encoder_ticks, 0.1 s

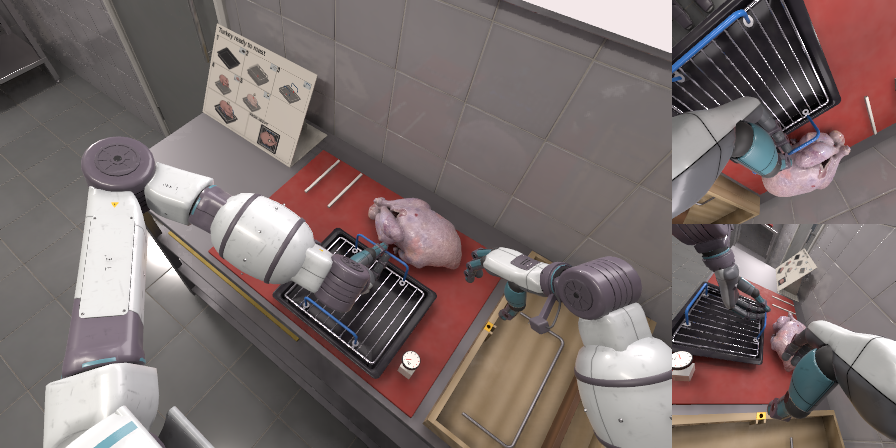R joints 95 38 -53 103 84 -80 -10, 720 -54 204, -1 0 -100, 38 92 0, 77, tips 21 9 153, 30 107 155, 6 107 154. L joints 129 54 -114 132 45 -71 -90, 693 198 135, 97 1 -24, 24 -1 97, 0, tips 21 -46 153, 30 -66 154, 6 -66 155. Torso joints 444. Base. Camera 240 -23 986, 44 35 -83, 63 -78 1
3130,2480,1447,3217,3008,1141,1933,77,21,9,153,30,107,155,6,107,154,3513,2664,756,3548,2562,1240,1020,0,21,-46,153,30,-66,154,6,-66,155,444,0,0,2048

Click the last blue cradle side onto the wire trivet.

3129,2480,1447,3217,3008,1141,1933,77,22,9,153,30,107,155,6,108,154,3511,2664,756,3550,2556,1239,1024,0,23,-62,148,29,-56,150,6,-60,152,444,0,0,2048
